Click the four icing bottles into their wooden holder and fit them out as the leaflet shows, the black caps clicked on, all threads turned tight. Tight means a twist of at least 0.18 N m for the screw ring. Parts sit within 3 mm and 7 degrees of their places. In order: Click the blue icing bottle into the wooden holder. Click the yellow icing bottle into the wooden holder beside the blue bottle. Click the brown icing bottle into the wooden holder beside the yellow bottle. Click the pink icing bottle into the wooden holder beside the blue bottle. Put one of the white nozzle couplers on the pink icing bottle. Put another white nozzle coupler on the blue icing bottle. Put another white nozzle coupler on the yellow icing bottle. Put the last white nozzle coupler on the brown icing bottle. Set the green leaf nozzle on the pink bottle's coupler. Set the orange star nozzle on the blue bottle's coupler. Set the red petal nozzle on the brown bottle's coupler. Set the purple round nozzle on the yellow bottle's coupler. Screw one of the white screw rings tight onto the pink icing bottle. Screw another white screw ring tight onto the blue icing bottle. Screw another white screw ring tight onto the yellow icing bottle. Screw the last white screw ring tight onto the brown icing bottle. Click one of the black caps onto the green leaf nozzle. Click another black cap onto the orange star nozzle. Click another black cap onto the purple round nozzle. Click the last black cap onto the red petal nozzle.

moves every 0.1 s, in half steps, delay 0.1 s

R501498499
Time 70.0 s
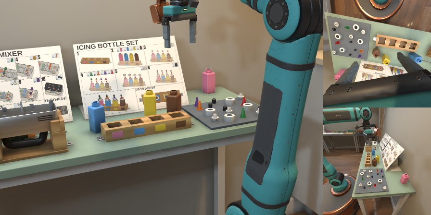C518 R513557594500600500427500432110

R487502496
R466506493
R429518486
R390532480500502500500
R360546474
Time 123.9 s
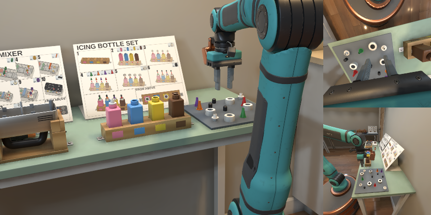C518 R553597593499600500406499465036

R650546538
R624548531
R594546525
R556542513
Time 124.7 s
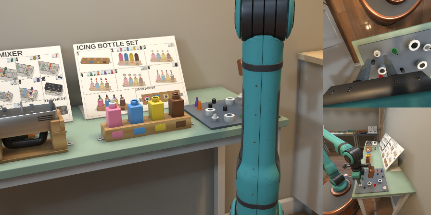C518 R583611601500600500406500465036

R500512497
hold
R500502497
hold
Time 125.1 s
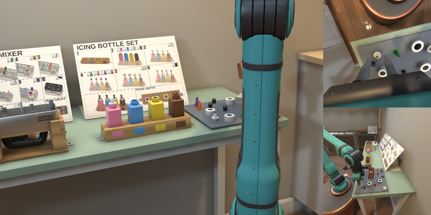C518 R583613601500600500406500465036

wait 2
R500512500
R500524500
R500536500
R500538497
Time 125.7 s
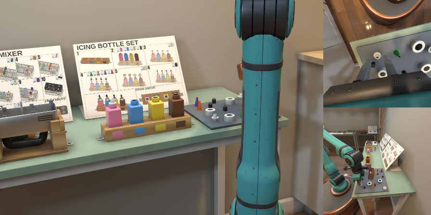C518 R583616602501600500406501465036

R500534497
R500526497
hold
hold
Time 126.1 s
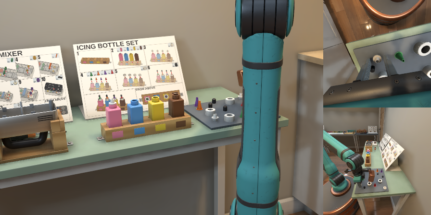C518 R583621602500600500406500465036

hold
R501500499500500500464
hold
hold
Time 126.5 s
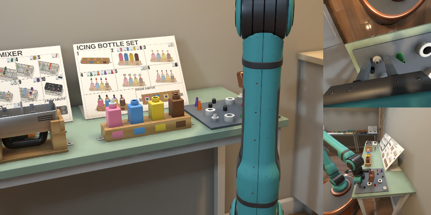C518 R583622601500600500406500465024

hold
R500498497
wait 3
R494476497
R483454495
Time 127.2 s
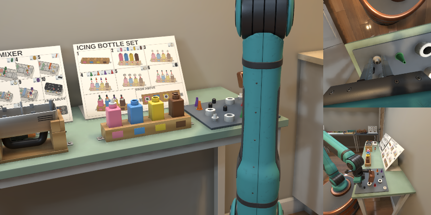C518 R583622601501600500406500465023

R450426486
R413410476
R378408466
R356414459
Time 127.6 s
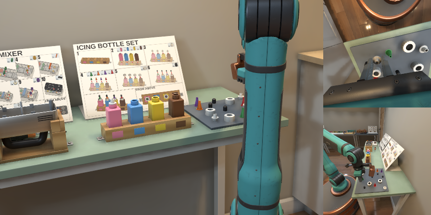C518 R575611600501600500406501465023

R343426458
R337434455
R334442455
R333444454
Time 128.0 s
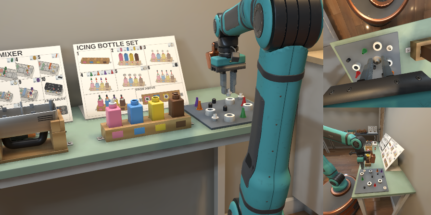C518 R547598593502600500406502465023

R331448455
R330454454
R329458455
R329462455
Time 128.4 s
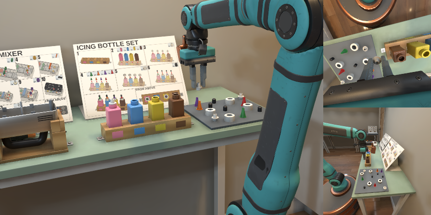C518 R520591586502600501406502465023

R327466454
R327470454
R330476454
R338484457
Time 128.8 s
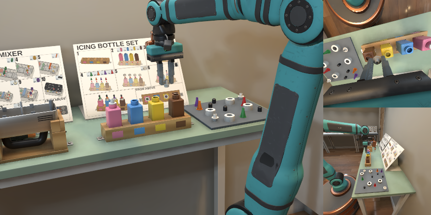C518 R493586579502600501406502465023

R364496464
R396510471
R437522483
R470526491
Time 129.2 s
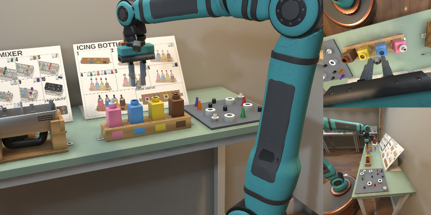C518 R475586575501600500406501465023

R490526496
R499524499
R501518499
R501512499
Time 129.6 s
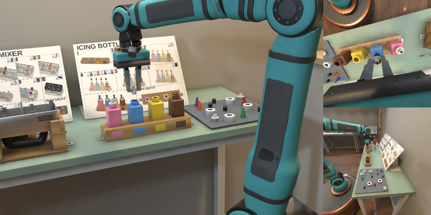C518 R473591574501600500406500465023

R501506499
hold
hold
hold
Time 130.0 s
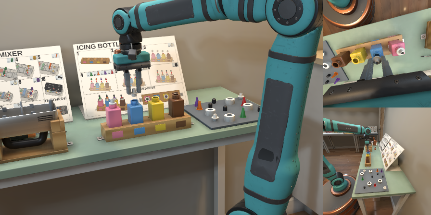C518 R473592574501600500406500465023

R501506499
R501514499
R501522499
R501522499
R501520499
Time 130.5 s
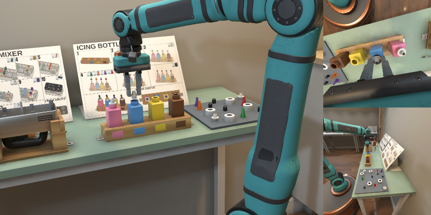C518 R473594574501600500406500465023

R501518499
R501514499
R501512499
hold
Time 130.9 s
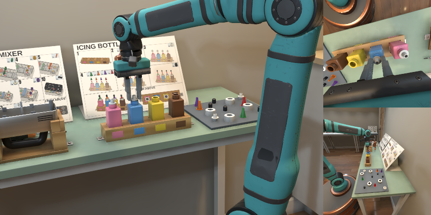C518 R473598574501600500406500465023

hold
hold
R501500499500500500510
hold
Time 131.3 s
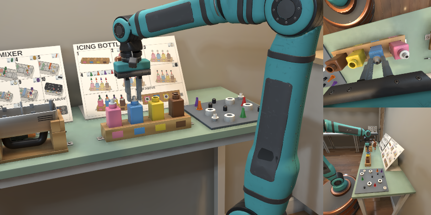C518 R473598574500600500406500465024

hold
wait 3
R503478500
R510460501
R537446507500496500500
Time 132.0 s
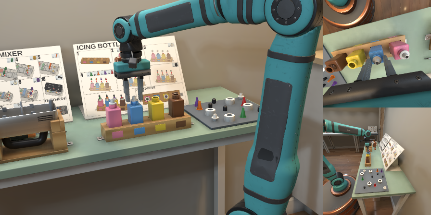C518 R473598574501600500406500465033

R573448516500490500500
R617464527500482500500
R651484537500476500500
R673504540500474500500
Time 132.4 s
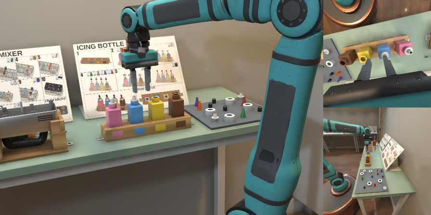C518 R482590576500600500408500461033

R680518541501472499503
R680532541501470499500
R676540540501470499500
R670554540501470499500
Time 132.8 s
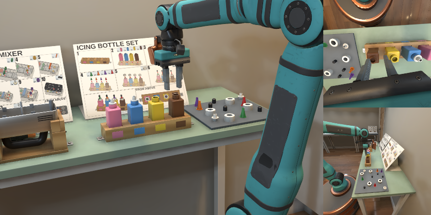C518 R512593583499600500416499446036

R663564536501472499500
R636572530501476499500
R600574522501482499500
R560564512
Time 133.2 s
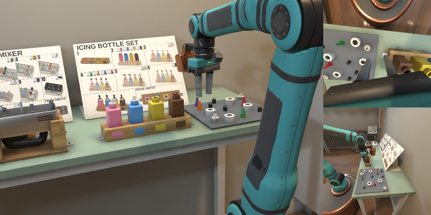C518 R537603589499600500425499434036

R530550506
R513536501
R503526500
R501520499
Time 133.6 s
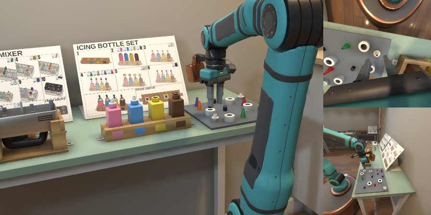C518 R542610590499600500427499432036

R500512500501500499500
R501506499
hold
R500500497
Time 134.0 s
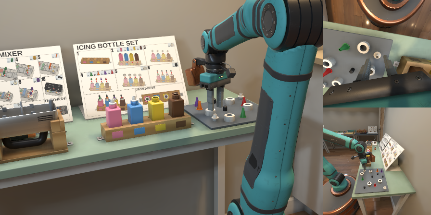C518 R542613590500600500427500432036

hold
hold
hold
R501512499
R501524499
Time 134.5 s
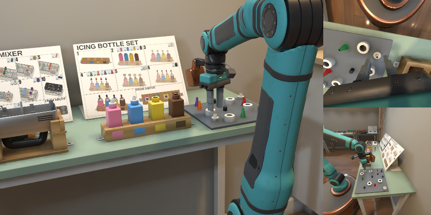C518 R542614590500600500427500432036

R501536499
R500538500
R500534500
R501526499
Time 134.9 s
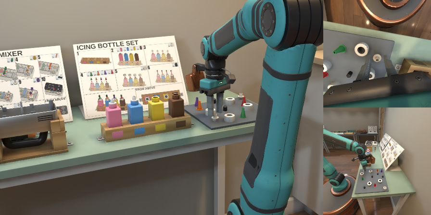C518 R542620590500600500427500432036

R501516499
hold
hold
R501498499500500500464
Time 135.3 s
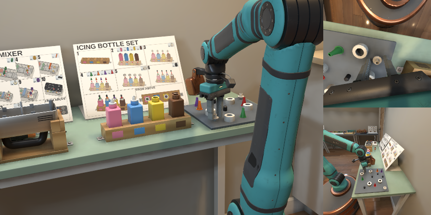C518 R542622590500600500427500432036

hold
hold
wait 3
R497478497
R491454497
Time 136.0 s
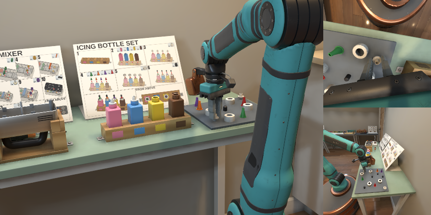C518 R542622590500600500427500432023

R473420494
R450396489
R423384483
R401384477
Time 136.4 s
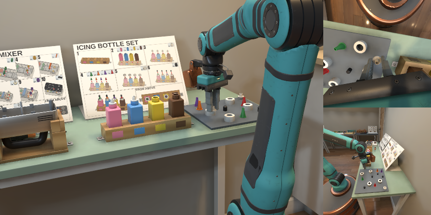C518 R538612590500600500427501432023

R384392475
R373400472
R365412473
R360422471
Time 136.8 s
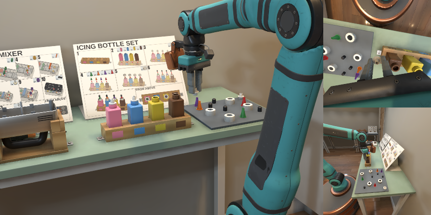C518 R519593586501600501427501432023

R362442470
R372462471
R399492477
R429516483
